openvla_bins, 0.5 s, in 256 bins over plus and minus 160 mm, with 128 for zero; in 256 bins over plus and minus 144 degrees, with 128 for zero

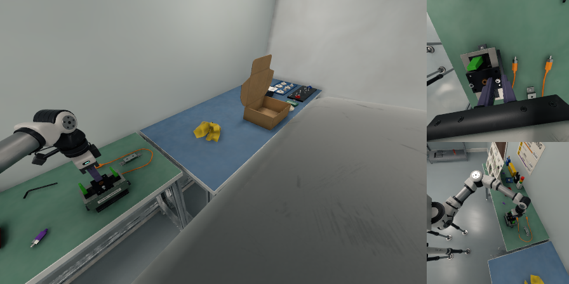R -414 120 563, 0 77 64, -74 -43 52, 18. Base. Camera 540, 0 -77 -64

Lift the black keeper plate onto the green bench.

137 128 118 128 128 128 129 128 128 128
